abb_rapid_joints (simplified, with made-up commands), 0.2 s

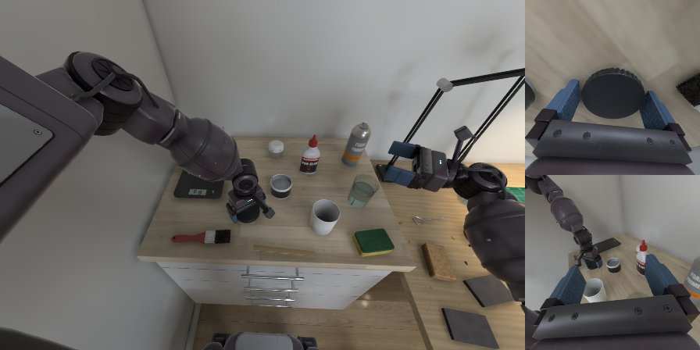R joints 7 37 2 95 -60 64 -75, 541 -313 244, 41 91 -2, 91 -41 0, 94. L joints 83 23 -123 82 92 -39 111, 532 70 12, 1 0 -100, -59 81 0, 94. Torso joints 372. Camera 135 3 617, 68 3 -74, 4 -100 0
T_ROB_R: MoveAbsJ [7.0,37.5,2.4,95.1,-59.9,63.8,-75.2], v10, fine, tool0;
T_ROB_R: g_MoveTo 94.0;
T_ROB_L: MoveAbsJ [83.3,23.5,-123.3,81.9,92.5,-38.8,110.8], v10, fine, tool0;
T_ROB_L: g_MoveTo 94.0;
Set_torso [371.6];

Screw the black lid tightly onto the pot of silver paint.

T_ROB_R: MoveAbsJ [7.1,37.5,2.4,95.0,-59.9,63.8,-75.3], v10, fine, tool0;
T_ROB_L: MoveAbsJ [83.1,23.4,-123.3,81.6,92.5,-38.8,110.6], v10, fine, tool0;
T_ROB_L: g_MoveTo 54.0;
